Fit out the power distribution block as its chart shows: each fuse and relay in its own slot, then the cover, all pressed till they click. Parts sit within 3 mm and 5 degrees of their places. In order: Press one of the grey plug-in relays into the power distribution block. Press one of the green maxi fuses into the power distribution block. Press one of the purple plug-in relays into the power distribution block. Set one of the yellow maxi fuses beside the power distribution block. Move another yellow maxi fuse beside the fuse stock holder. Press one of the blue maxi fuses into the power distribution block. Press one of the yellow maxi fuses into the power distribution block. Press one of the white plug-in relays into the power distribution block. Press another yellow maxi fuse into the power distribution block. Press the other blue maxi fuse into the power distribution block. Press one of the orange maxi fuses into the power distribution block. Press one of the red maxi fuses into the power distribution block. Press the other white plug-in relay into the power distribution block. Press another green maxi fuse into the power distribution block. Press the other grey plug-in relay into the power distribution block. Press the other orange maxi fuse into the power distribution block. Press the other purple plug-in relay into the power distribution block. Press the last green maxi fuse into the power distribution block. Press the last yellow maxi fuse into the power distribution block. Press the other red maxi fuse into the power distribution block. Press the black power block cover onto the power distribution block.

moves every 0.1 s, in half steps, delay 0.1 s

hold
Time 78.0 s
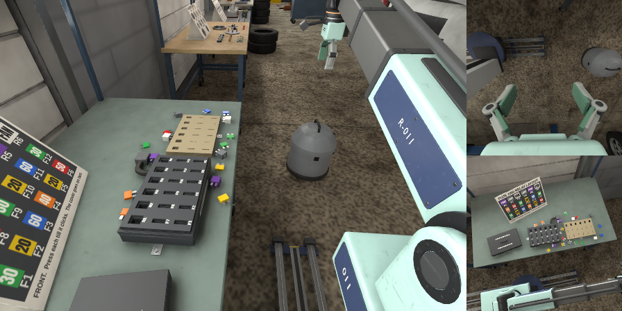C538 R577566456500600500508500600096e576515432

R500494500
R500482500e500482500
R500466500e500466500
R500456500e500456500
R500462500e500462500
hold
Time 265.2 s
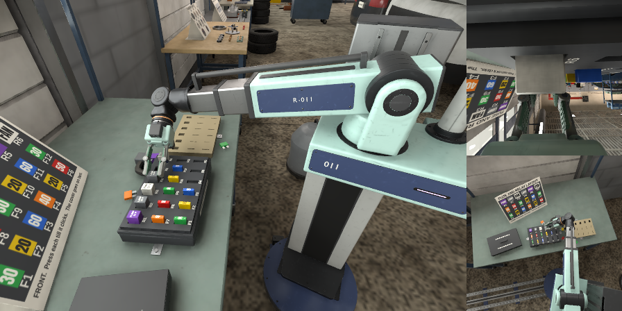C538 R441615373493554416600500492027e467579412

R499526498
hold
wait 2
R499512498506500498500
R500502500502500499512
R500498500
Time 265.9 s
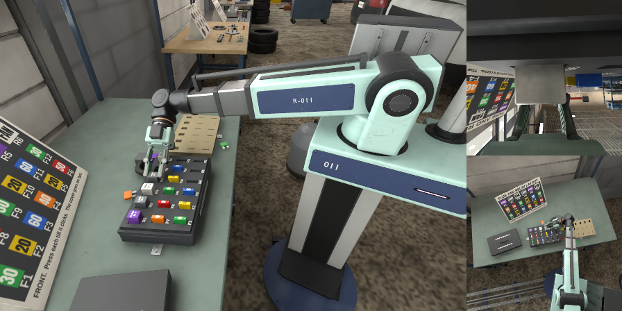C538 R441615373493554416600500492027e468579412

hold
hold
R500494500
R500480500501500498500
R498462499503502495500
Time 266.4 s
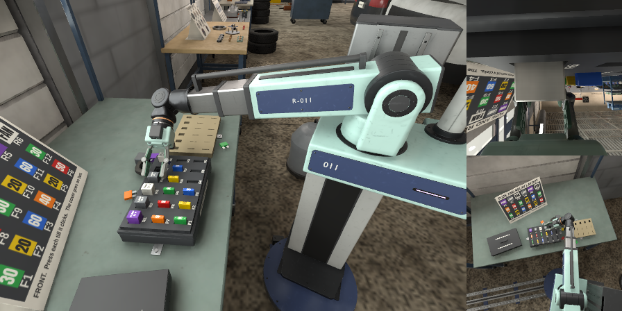C538 R441615373493554416600500492039e468578412

R489444497513506480500
R478440496525514464500
R463454494543528445500
R450478491560544431500
R443500489571560428500
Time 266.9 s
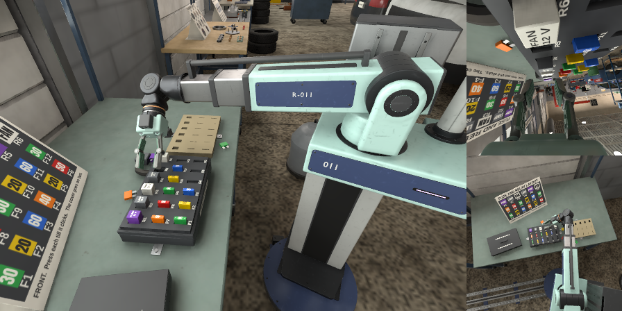C538 R437605372500568427596481481039e460562405

R439516488579572434500
R438528486584582450500
R438540486585588464500
R442554487580586482500
R449564489569578495500
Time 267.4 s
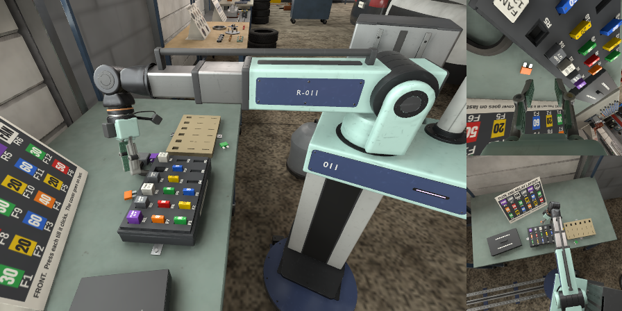C538 R425610369506596472560474424039e446555380

R464562491551558505500
R478554496531536506500
R489536499516518504500
hold
hold
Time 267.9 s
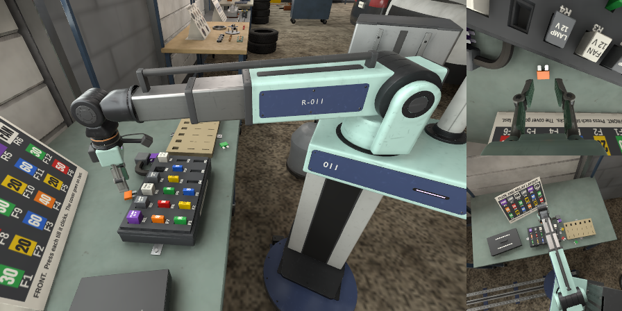C538 R419620368501600500531499405039e444562368

hold
hold
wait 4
R500518500500498500500
R500534500501494502500
R500548500
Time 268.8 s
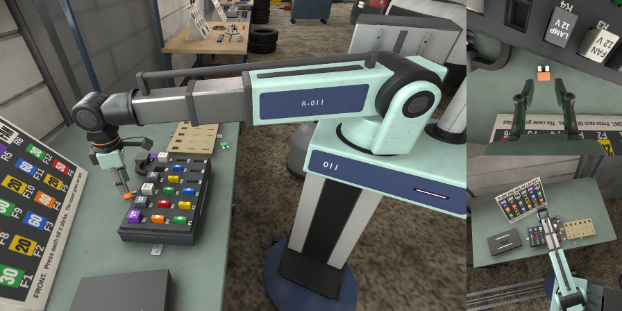C538 R419623368500600500532500405039e444564368

R500550500
R500542500
R500532500
R500522500
R500514500
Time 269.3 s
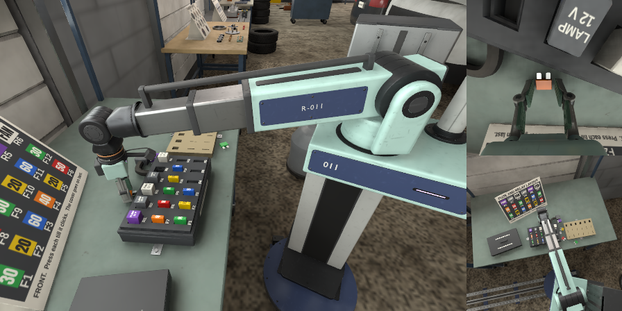C538 R419631368500600500533500406039e444570368

hold
hold
R500504500500500500486
hold
hold
hold
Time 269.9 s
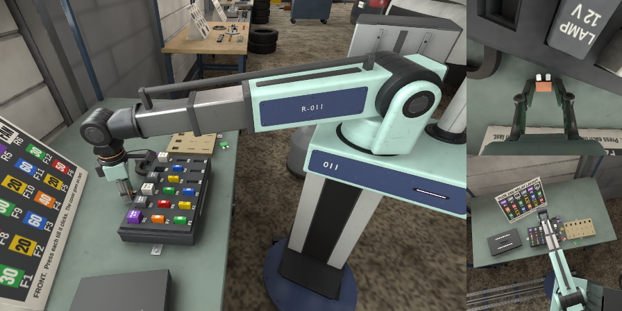C538 R419631368500600500534500406029e444571368

hold
hold
R500504500500500500496
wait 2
R498490501500488500500
R496476501500470500500
R492470500500438500500
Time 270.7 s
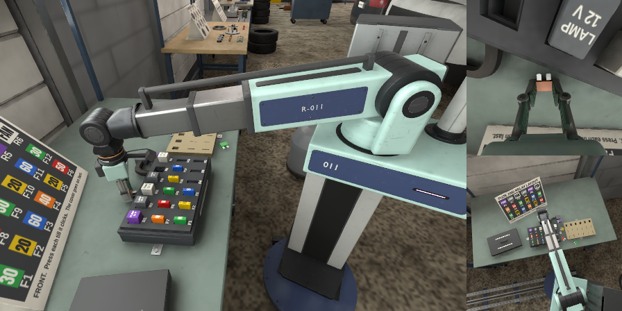C538 R419630368500600500539500408028e444570368

R487472499500410500500
R485484498500396500500
R485494498499396498500
R487504499500408500500
R489512499500422500500
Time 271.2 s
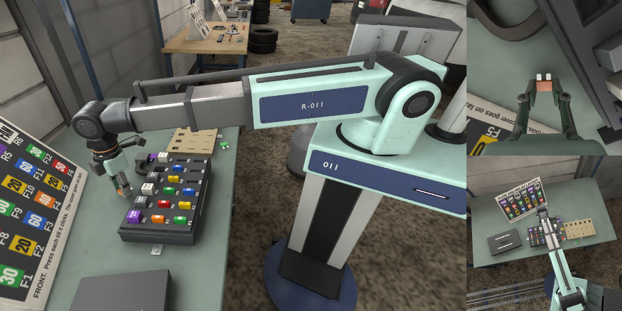C538 R416627368500600500587500450028e441567368

R494520500500444500500
R496524499500466500500
R498522501500482500500
R498516501
R500508500
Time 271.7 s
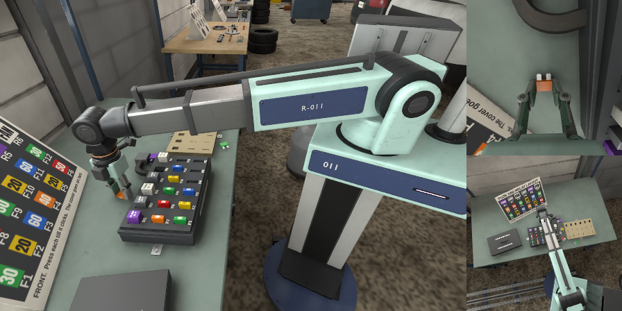C538 R415631368500600500597500475028e440570368

R500504500
hold
hold
hold
hold
R499502498
hold
hold
R500502500500500500512
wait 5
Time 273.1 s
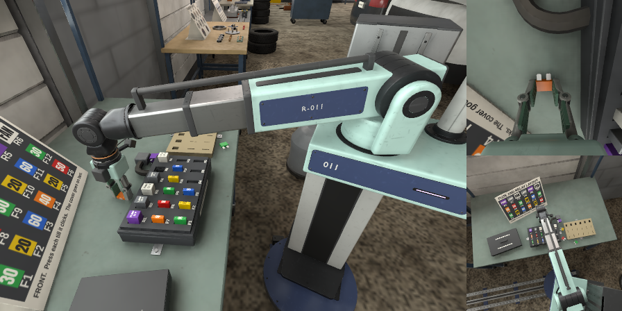C538 R415631368500600500597500475028e440571368

hold
hold
R500492500
R500476500
R499454496511500495500
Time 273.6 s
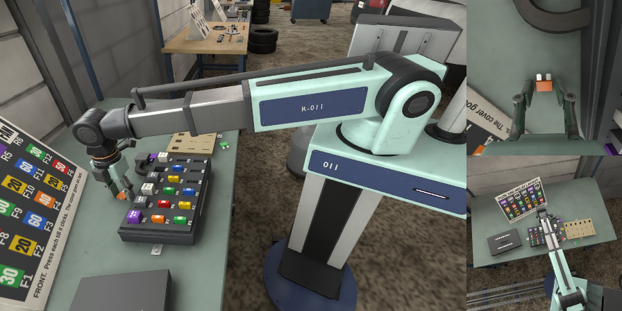C538 R415630368500600500597500475041e440570368

R497432490530498488500
R496432485548498485500
R495444481562498483500
R496470485558500486500
R497494488545502492500
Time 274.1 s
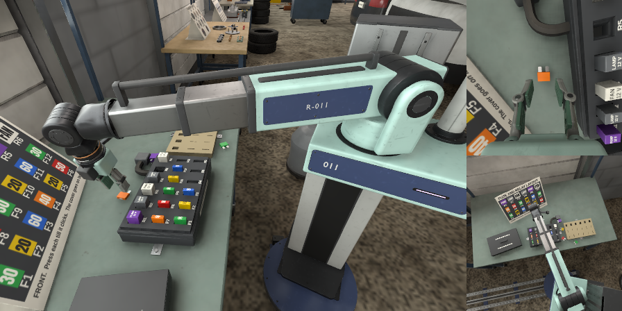C538 R415619365509595530597499476041e434563351

R498508492528502496500
hold
R499506498
hold
hold
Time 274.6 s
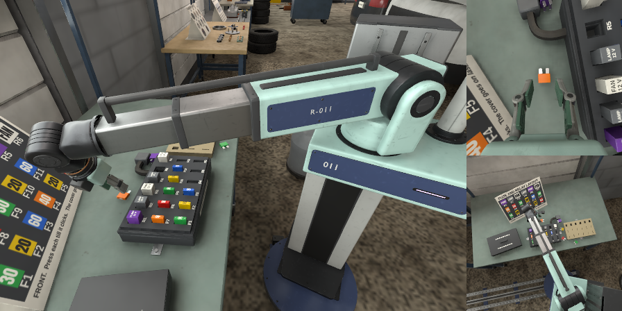C538 R414620364511591541597500475041e433566345

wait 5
R500518500500498500500
R502534499500494500500
R502546499
R500548500
R500542500
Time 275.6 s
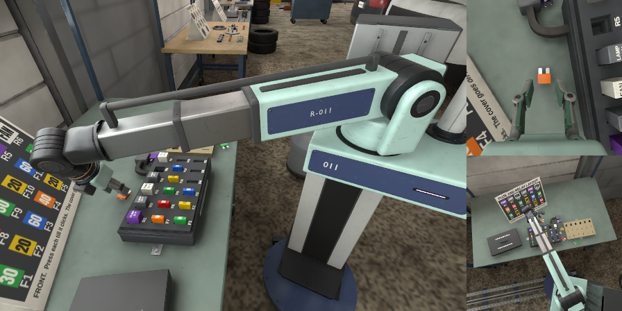C538 R415625364510591541597500477041e433571345

R500534500
R500522500
R500514500
hold
R500504500
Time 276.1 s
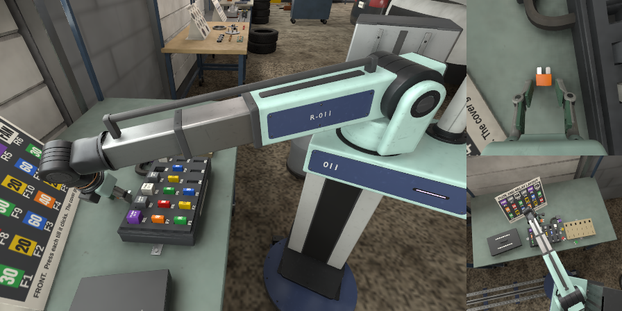C538 R414630364509591541597500477041e433575345

R500504500500500500490
R500504500500500500490
R500504500500500500490
R500506500500500500488
hold
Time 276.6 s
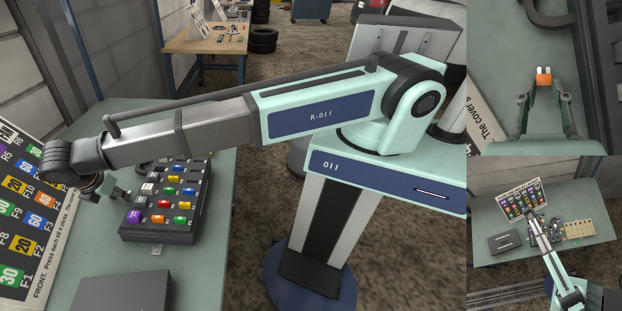C538 R415630364509591541597500477031e433575345

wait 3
R498506501500500500496
hold
hold
R501486502
R502462501498500499500
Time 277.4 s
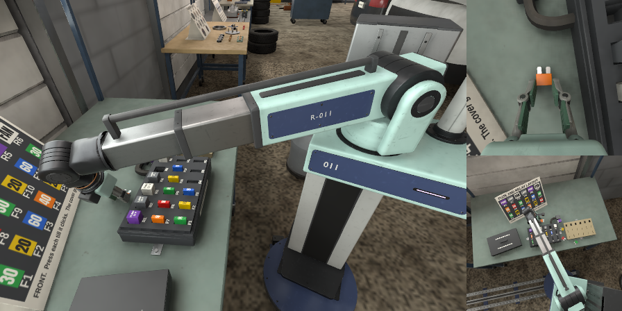C538 R415630364510590542597500477028e433575345

R511420503490502494500
R526388505478502489500
R554380508453504480500
R582388512430504474500
R607412518408504474500
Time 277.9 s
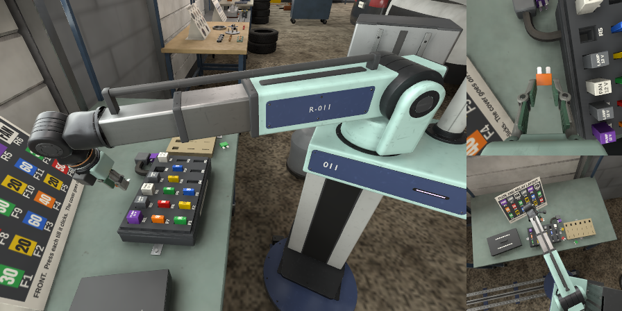C538 R420613365517595527597490477028e436555355

R620434521393502480500
R630456520384502493500
R634472519382504508500
R638486518382508524500
R635496516386512538500
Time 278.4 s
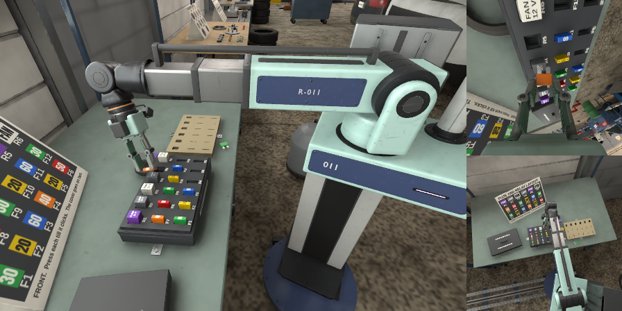C538 R444602369524587456595470492028e459554394

R627510515397516549500
R610522513414518551500
R579532507441516541500
R549536505464510527500
R523530502
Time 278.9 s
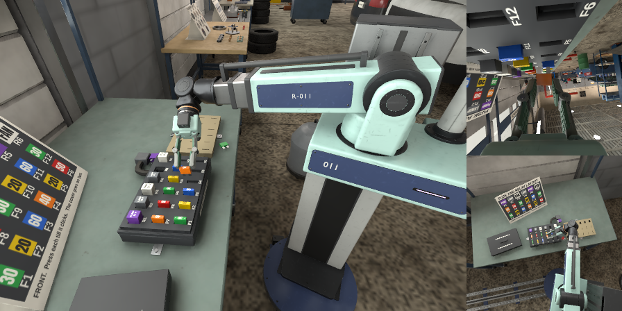C538 R467606371496546412600496494028e492575412

hold
R502506499499500502500
R500502500
hold
hold
hold
